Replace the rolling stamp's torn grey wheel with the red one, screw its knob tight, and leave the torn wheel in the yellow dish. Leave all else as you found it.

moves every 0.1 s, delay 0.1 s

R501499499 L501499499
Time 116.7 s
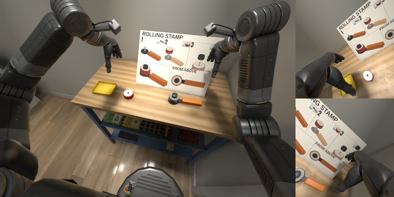C551 R568573353500600500521500598096t515488623i521606624m504606625r487607622l472604602e582586286 L461569358500600500479500402096t515512623i521394624m504394625r487393622l472396602e394560304

hold
Li501500500r500511501l500502501
Li502500500m501500500r500542494l502524507
Lm502500500r502564467l506554496
Li502500500r503552448l507562468
Lr502525453l504539454
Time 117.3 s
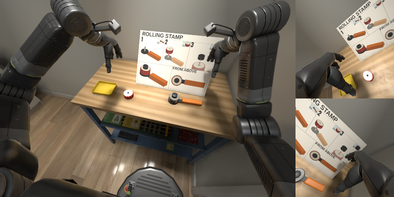C551 R568573353500600500521500598096t515488623i521606624m504606625r487607622l472604602e582586286 L461570358500600500479500402096t515512623i523395624m505394625r488449604l476436606e394560304

hold
Lr500500493l500499483
Lr500499497
Lr500500498
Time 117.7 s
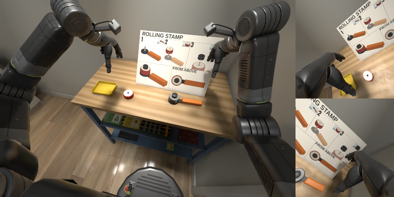C551 R568573353500600500521500598096t515488623i521606624m504606625r487607622l472604602e582586286 L461570358500600500479500402096t515512623i524395624m506394625r490460568l478461562e394560304

Ri501500500r500489501l500498501 Lr500500499l501500499
Ri502500500m501500500r500458494l502476507 Ll501500499
Rm502500500r502436467l506446496
Rm502500500r503448447l507438468
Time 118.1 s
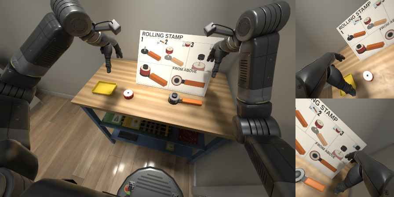C551 R568573353500600500521500598096t515488623i522605624m504606625r487579621l473590608e582586286 L461570358500600500479500402096t515512623i524395624m506394625r490460566l479461560e394560304

Ri501500500r502475456l504461454
Rl502488462
hold
Rr500501495l501500494
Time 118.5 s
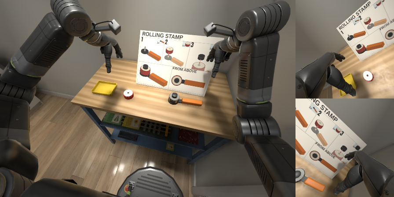C551 R568573353500600500521500598096t515488623i524605624m506606625r490539571l478539563e582586286 L461570358500600500479500402096t515512623i524395624m506394625r490460566l479461560e394560304

R500496498r500500498l500500498 L500496498
R500491498r500500498e498492499 L500490498e503498500
R500483498501500500500r500500498e497485497 L500483498501500500500e505493499
R501477498r500500498e497478495 L501477498e506487499
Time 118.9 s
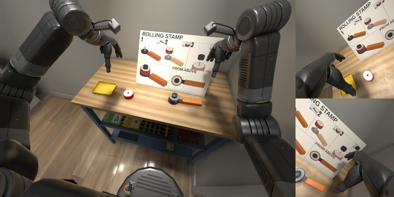C550 R568573354500600500521500598096t515488623i524605624m506606625r490539568l478539560e582585286 L461569359500600500479500402096t515512623i524395624m506394625r490460566l479461560e395560304

R501474497e497474496 L501474497e507483499
R501471498r500501499e496471497 L501470498e508480500
R501475499e497474497 L501475499e506481499
R501479500e497477496 L501478500e504482499
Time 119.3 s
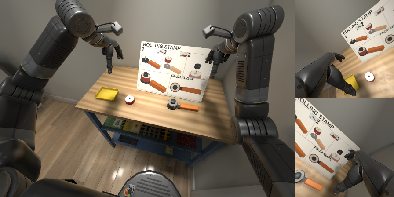C548 R569572358500600500521500598096t515488623i524605624m506606625r490540566l478539560e582584289 L462568363500600500479500402096t515512623i524395624m506394625r490460566l479461560e399563309

R501480500e498478496 L501480500e503482498
R500478499e498477497 L501477499e503481498
R500478498e498478497 L501478498e504482499
R501479499e498478497 L501479498e504483499
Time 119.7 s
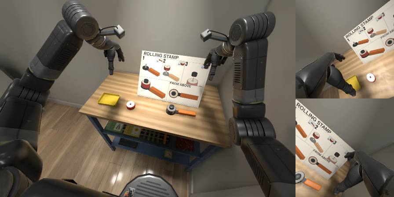C547 R570573361500600500521500598096t515488623i524605624m506606625r490540566l478539560e581584291 L463569366500600500479500402096t515512623i524395624m506394625r490460566l479461560e401565311

R501480499e498478497 L501479499e503482499
R501480499e498479497 L501479500e503482499
R501479499e498478498 L501479499e504483500
R501478499e498478499 L501478499e504483500
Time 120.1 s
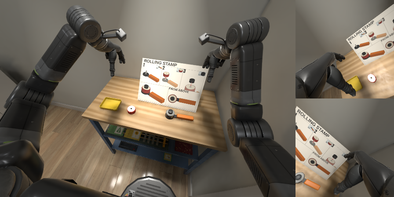C546 R570574363500600500521500598096t515488623i524605624m506606625r490540566l478539560e581584292 L463570368500600500479500402096t515512623i524395624m506394625r490460566l479461560e403567313

R501480499500500500500e498479499 L501480499e504484500
R501485499e498483498 L500485499e503487499
R501491499e498489498 L500490499e503493500
L501496498e505500501
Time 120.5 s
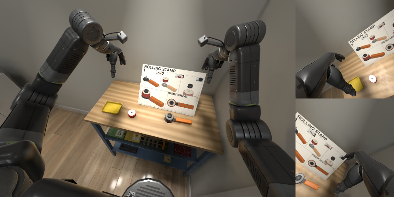C546 R571575365500600500521500598096t515488623i524605624m506606625r490540566l478539560e581586292 L463572369500600500479500402096t515512623i524395624m506394625r490460566l479461560e404570313

Le503502501
L501498498500500500500
hold
hold
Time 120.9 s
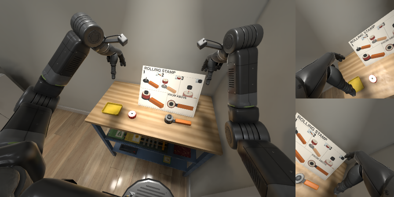C546 R571577365500600500521500598096t515488623i524605624m506606625r490540566l478539560e580587292 L463573369500600500479500402096t515512623i524395624m506394625r490460566l479461560e404572313

R487509499501496504500t500505501i500492501m500495500e505505496 L503508496500516500500t500495501i500508501m500505500
R473522499501491507500t500510501i500486501m500489500e511511490 L505519492500532500500t500490501i500514501m500511500
R464531499501488510500t500511501i500486501m500488500e514515487 L505524490500540500500t500489501i500514501m500512500
R460533500501487511500t500513500i500489500m500488500e512515487 L504523491500540500500t500487500i500511500m500512500
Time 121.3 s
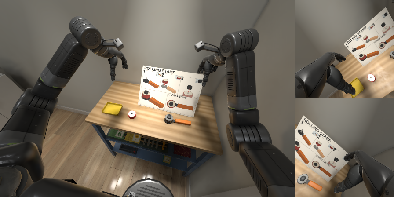C546 R565581365496600501516500599092t515493624i524597626m506601625r490540566l478539560e582589290 L464577368500600500458499409092t515507624i524403626m506399625r490460566l479461560e402574311

R459535500501487512500t500512500i500489500m500488500e508515488 L505523491500540500500t500488500i500511500m500512500
R459535500500487512500t500513500i500489500m500488500e501516489 L505522491500540499500t500487500i500511500m500512500
R459536500499487512500t500512500i500491500m500488500e493518491 L506523491500540499500t500487500i500510500m500512500
R458536501499487512500t500505500m500495500e494515492 L506524491500540500500t500495500i500505500m500505500
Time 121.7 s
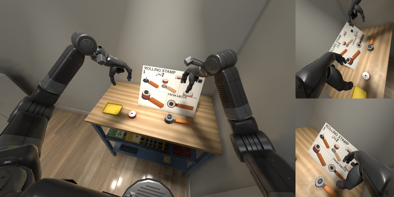C546 R545597365478598498494501600058t515510624i524581626m506584625r490540566l478539560e585597284 L466588364500600499411500454058t515490624i524419626m506416625r490460566l479461560e400580307

R458536501499487512500t500503500m500495500e497510494 L505524491500540500500t500497500i500503500m500505500
R460535501499487511500t500502500i500497500e495507497 L505523491500539500500t500497500m500503500
R460535501498487512500t501516498i499491499m500491498r500500498l501500498e485510499 L506523491501540500500t500490499i499506499m500506499r500499499l500500499
R459535501497487512500t500501500i500499500m500499500r500499500l501500500 L506523490501540500500t500499500i500501500m500502500r500499500l500501500
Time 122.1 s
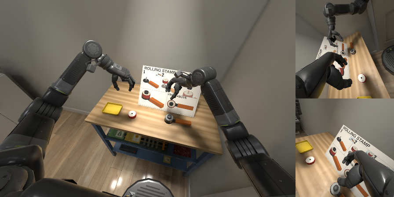C546 R527613366464593490475501597047t515515624i524576626m506578625r490540566l478539560e582601283 L468599361500600499401500510047t515484624i524423626m506423625r490460566l479461560e407583311

R458535501497488511500t500499500i500503500r500500501 L506523490500540500500t500493499i500504499m500504499r500500499l500500499e520496513
R459535502497488510500i501505500r500500501l500500501 L506523491500540500500t500503500i500497500m500499500r500500501l500500501e516486514
R464530501497489509500 L506523491500540500500i500498500e514478515
R473522501498492507500 L505523491500540500500e516476515
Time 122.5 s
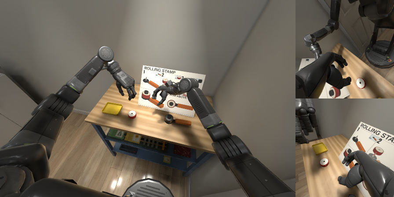C546 R511626366454586479460501592044t515517624i524577625m506577625r490540566l479539560e572604284 L471608358500600499418500558038t515479624i524427625m506426625r490460566l479461559e412581314

R485512500499496504500 L506523491501540500500e519477515
L506522491501540500500l500500499e521478514
L506523490500540500500r500500499e523478513
L506523490500540500500e525479512
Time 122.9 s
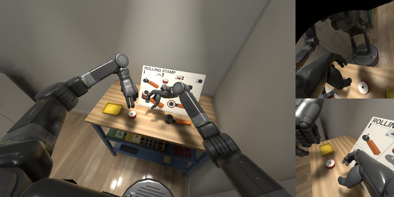C546 R503632366450583473453500588045t515517624i524577625m506577625r490540566l479539560e566603285 L473619354500600500471500596044t515483624i523424625m506424625r490460567l478461560e422569322

L505523491500539500500e525486509
L504521492500536500500e525490508
L503512494500522500500e516493505
L502504497500509500500
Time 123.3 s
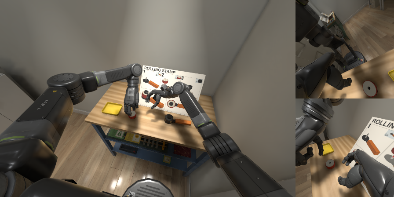C546 R503632366450583473453500588045t515517624i524577625m506577625r490540566l479539560e566603286 L474629351500600499523501597044t515483624i523424625m506424625r490460566l478461559e430564325

hold
hold
hold
hold
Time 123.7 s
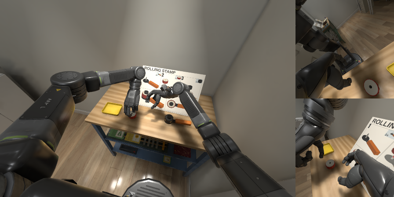C546 R503632366450583473453500588045t515517624i524577625m506577625r490540566l479539560e566604286 L475630351500600499526501597044t515483624i523424625m506424625r490460566l478461559e430564325

R502498498 L501498498
L501497497
R502498498
hold
L501499499
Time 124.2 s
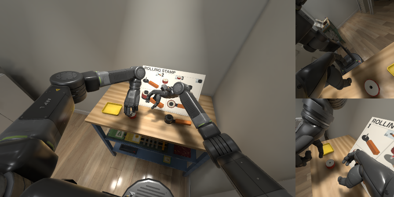C546 R504632366450583474453500588045t515517624i524577625m506577625r490540566l479539560e566604285 L475629350500600499526501597044t515483624i523424625m506424625r490460566l478461559e430564325

hold
B500501497
B500503489
B501507477
B501511464
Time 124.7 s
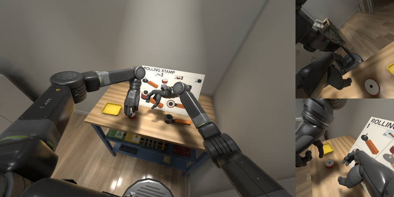C546 R504632366450583473453500588045t515517624i524577625m506577625r490540566l479539560e566604285 L475629351500600499526501597044t515483624i523424625m506424625r490460566l478461559e430564326

B502514453
B502517443
B502520435
B503521429
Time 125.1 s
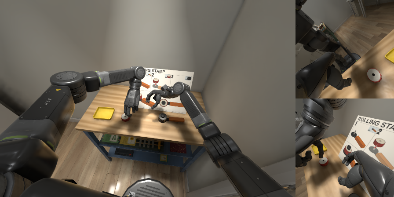C546 R504632366450583473453500588045t515517624i524577625m506577625r490540566l479539560e566604284 L475629351500600499526501597044t515483624i523424625m506424625r490460566l478461559e431564327

B503522424
B503523422
B503524421
B504523423
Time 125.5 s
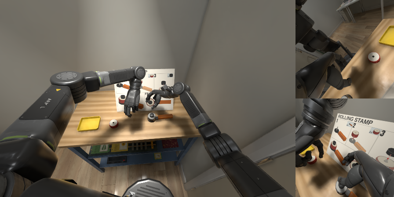C546 R504632366450583473453500588045t515517624i524577625m506577625r490540566l479539560e566604284 L475629351500600499526501597044t515483624i523424625m506424625r490460566l478461559e432564327

B504522426
B503521431
B502518438
B502515448
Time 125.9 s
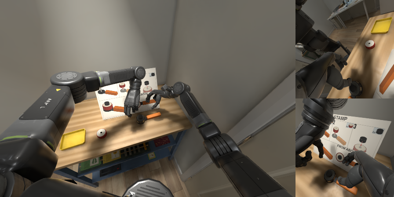C546 R504632366450583473453500588045t515517624i524577625m506577625r490540566l479539560e567604284 L475629350500600499526501597044t515483624i523424625m506424625r490460566l478461559e432564326

B501512460
B501509471
B500505483
hold
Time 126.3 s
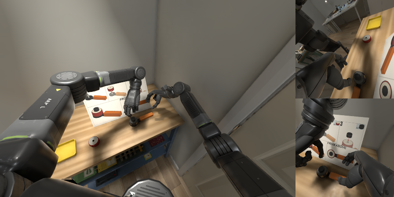C546 R504632366450583474453500588045t515517624i524577625m506577625r490540566l479539560e567604285 L475629350500600499526501597044t515483624i523424625m506424625r490460566l478461559e431564325

hold
hold
hold
hold
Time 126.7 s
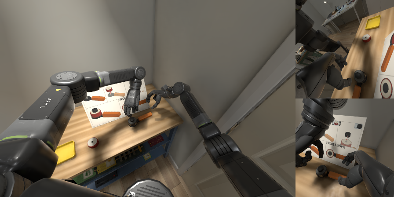C546 R504632366450583473453500588045t515517624i524577625m506577625r490540566l479539560e566604285 L475629350500600499526501597044t515483624i523424625m506424625r490460566l478461559e430564325

R499518500 L499513500
R498536500e494503499 L498527500501500500500
R498542500500499500500e496500501 L498531500
R500534501e498496504 L499525501
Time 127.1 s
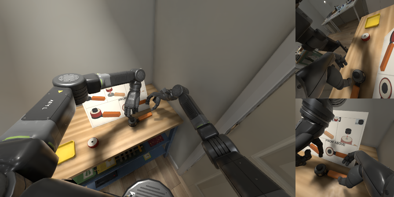C546 R503639366450583473453500588045t515517624i524577625m506577625r490540566l479539560e565605285 L474635351500600499526501597044t515483624i523424625m506424625r490460566l478461559e431567325

R501520500e499496503 L500514500
L501504499
hold
hold
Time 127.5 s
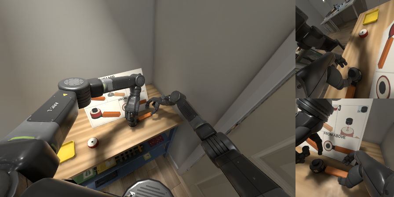C546 R503649367451583473452500588045t515517624i524577625m506577625r490540566l479539560e564603286 L474642351500600500526500597044t515483624i523424625m506424625r490460566l478461559e433570324

hold
hold
R499514499e496497503 L500512499
R498528499e491494505 L499525499
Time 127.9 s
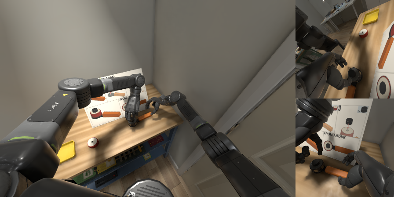C546 R503649367451583473452500588045t515517624i524577625m506577625r490540566l479539560e564603286 L474642351500600500526500597044t515483624i523424625m506424625r490460566l478461559e433570324

R499529499e489494506 L499526499
R500520499e490494505 L500518499
R501510499e494496504 L500509499
hold
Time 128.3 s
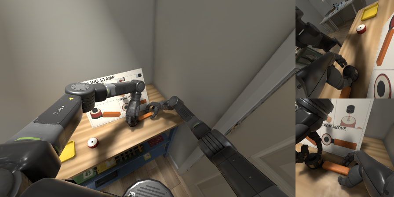C546 R502661367451583473452500588045t515517624i524577625m506577625r490540566l479539560e561601287 L473652351500600500526500597044t515483624i523424625m506424625r490460566l478461559e436575323

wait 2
Rm500501500
hold
Rt500506500i500495500m500495500 Lt500495500i500505500m500505500
Rt500512500i500489500m500489500 Lt500489500i500511500m500510500
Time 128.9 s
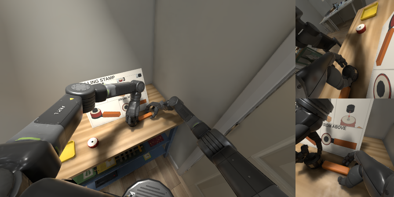C546 R502661367451583473452500588045t515517624i524577625m506577625r490540566l479539560e561601288 L473653352500600500526500597044t515483624i523424625m506424625r490460566l478461559e436576323

Rt500512500i500488500m500489500 Lt500494500i500502500m500502500l501500500
Rt500504500i499498500m500498500 Lt501479495i499509498m500509497r500500498l501500498
Rt501518495i498492498m499492497r500500498l500500498 Lt500500501i500503500m500503500r500500501l501500500
Rt504536484i497483494m499484493r500500497 Lt500504501r500500501
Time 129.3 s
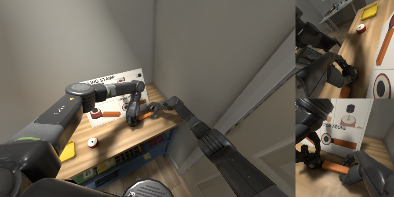C546 R502661367451583473452500588027t515526624i524568625m507568625r490540566l479539560e561601288 L473653351500600500526500597024t515471623i523432625m506431624r490460565l479461558e436576323

Rt506545475i497476490m499477489l501500497 Lt501492498i500503499m500504499r500500501
Rt505537481i498479492m499480491r500500497 Lt503470488i498513495m500512494r500500497l500500498
Rt504531487i499481494m499482493r500500497l501501497 Lt506455476i497521491m499520490
Rt503530487 Lm499520490r500500497l501500497
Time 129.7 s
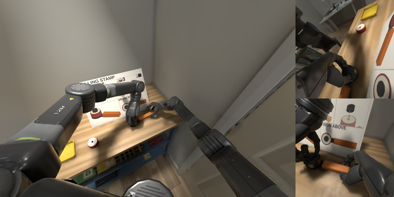C546 R502661367451583473452500588021t515531623i523567625m507567624r490540562l479539557e561601288 L473653352500600500526500597021t516470623i523435624m506434624r490460565l479461558e436576323

Ri498482494r500500497l500500498 L501498498500488500500t505457477i497522492m499522490r500500497l501499497
Rt503526490i498485496m499486495l500500498 L501498498500467500500t505459478r500500497
R500499498t503523491i498487496m499487495r500501497l500500498 L500498499501451500500t505463481i498520493m501521491r500500497l500500498e470503494
Rt503523492l500501498 L500498500501445499500t507468486i500515495m503517494r500500497l500500498
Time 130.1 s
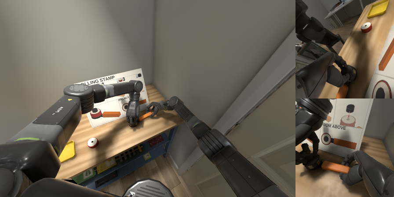C546 R502661367451583473452500588022t514530623i524567625m507568625r490540559l479540554e561601288 L473653351499600499497501600018t511468623i521437624m502433624r490460561l479460555e429577322

Rt504524491i498486496m499486495r500501498l500501498 L501497501501445499500t509475491i500510497m503514495l500500498
Rt504527489i498485495m499485494r500501498 L502497501501444499500t509483495i500505499m502510497r500499497l500499498e453500483
Rt504529488i498484495l500501499 L502497500500444499500t506491498i499502499m501506498l500499498
Rr500501499 L501497499500445499500t502495499i499501500m500503499r500499497l500499498
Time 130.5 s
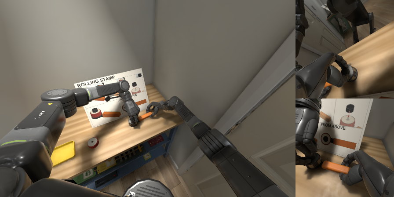C546 R503661367451583474453500588022t515529623i523566625m507567624r490541557l478541552e561601288 L473653351499600500426499568020t516470623i524436625m506433625r490459558l479460552e410577315

Rm499485494r499502499 L501498499500447500500t499493498i499503499m500505498
L501498499501449500500t500487496i499506498m499507497r499499499l500499499e467488481
L501498499501454499500t501478493i499510497m499511496r499498500l500499500e477476490
L502497499501464499500t502473489i498512496m499514494e488473498
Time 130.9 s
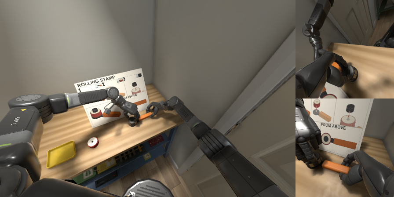C546 R503661367451583473452500588022t516529624i523566625m507566624r490543556l478542551e561601288 L473653351499600500400499499021t516471624i523436624m506434624r490459556l478458550e396572307

Rt502526490i498486495m499487495 L502498500500473499500t503469488i498513496m500515494e496478502
Rt502528489i498484495m499486495 L502498500500477499500t504471488
L501498499500478500500i498513496m500516494
Rt502529488 L501498498500478500500t504473490i498512496m499514494
